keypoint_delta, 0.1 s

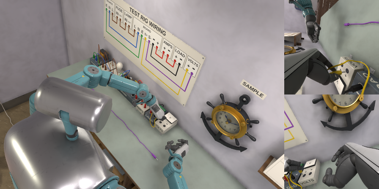R 307 1010 619, -25 50 83, 96 0 28, 13, tips 18 27 106, 17 67 108, 6 44 74. L 255 1038 788, 47 83 30, -54 0 84, 1, tips 15 -34 124, 16 -55 125, 6 -45 63. Base. Camera 1136, 10 73 67, 99 -13 0

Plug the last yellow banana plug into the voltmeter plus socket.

R500500500496500499504500501t500500500i500501500m500500500 L495505502512498491507497499t502487496i502512495m500500500
